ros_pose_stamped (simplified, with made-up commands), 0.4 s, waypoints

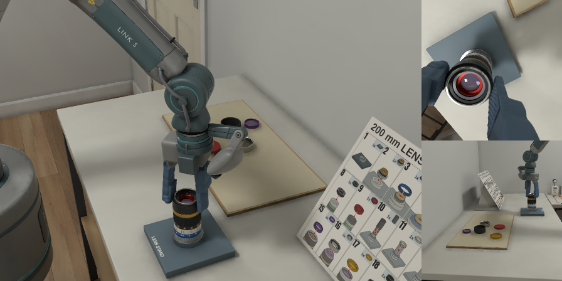R 459 -309 121, 4 -3 -100, 72 -70 5, 56. Base. Camera 172 -1038 757, 33 78 -53, 92 -40 0
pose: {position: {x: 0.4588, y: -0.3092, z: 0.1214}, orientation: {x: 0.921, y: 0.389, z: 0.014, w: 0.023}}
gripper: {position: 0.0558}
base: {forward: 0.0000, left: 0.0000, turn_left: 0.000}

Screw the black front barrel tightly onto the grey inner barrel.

pose: {position: {x: 0.4351, y: -0.3174, z: 0.1210}, orientation: {x: 0.998, y: -0.060, z: -0.004, w: 0.024}}
gripper: {position: 0.0420}
base: {forward: 0.0007, left: -0.0003, turn_left: -0.001}
